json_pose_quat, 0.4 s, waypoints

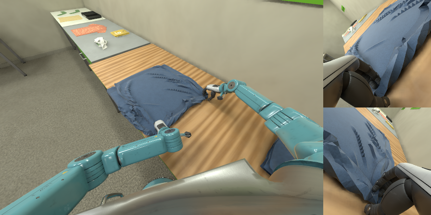R 566 -473 23, 9 2 -100, 97 22 9, 29, tips 15 25 125, 21 69 125, 4 69 125. L 385 -83 22, 8 2 -100, -97 -22 -9, 29, tips 15 -25 124, 21 -68 125, 4 -69 125. Base. Head -15 52. Camera 130 -19 589, 59 -16 -79, -26 -97 0
{"right": {"position": [0.566, -0.473, 0.023], "rotation": [0.029, 0.625, 0.779, 0.034], "gripper": 0.029, "thumb": [0.015, 0.025, 0.125], "index": [0.021, 0.069, 0.125], "middle": [0.004, 0.069, 0.125]}, "left": {"position": [0.385, -0.083, 0.022], "rotation": [0.035, -0.780, 0.624, -0.026], "gripper": 0.029, "thumb": [0.015, -0.025, 0.124], "index": [0.021, -0.068, 0.125], "middle": [0.004, -0.069, 0.125]}, "base": [0.000, 0.000, 0.000], "head": [-0.261, 0.908]}

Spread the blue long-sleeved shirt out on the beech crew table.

{"right": {"position": [0.536, -0.487, 0.025], "rotation": [0.030, 0.639, 0.768, 0.032], "gripper": 0.028, "middle": [0.004, 0.068, 0.125]}, "left": {"position": [0.354, -0.097, 0.025], "rotation": [0.035, -0.766, 0.641, -0.027], "gripper": 0.028, "index": [0.021, -0.069, 0.125], "middle": [0.004, -0.068, 0.125]}}
